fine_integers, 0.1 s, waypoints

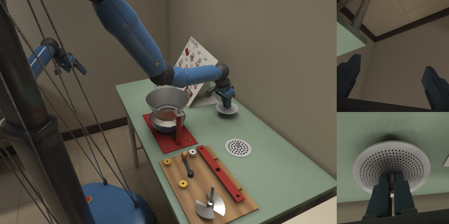R 534 -557 61, 26 -21 -94, 64 77 0, 11. L 396 269 186, 56 4 -83, -6 100 0, 94. Base. Camera -483 -642 721, 75 31 -58, 37 -93 -2
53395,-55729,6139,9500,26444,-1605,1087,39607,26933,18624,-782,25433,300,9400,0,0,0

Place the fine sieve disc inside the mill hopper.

50251,-50522,16139,9311,26516,-1672,28,39581,26933,18618,-783,25426,286,9400,38,-13,1
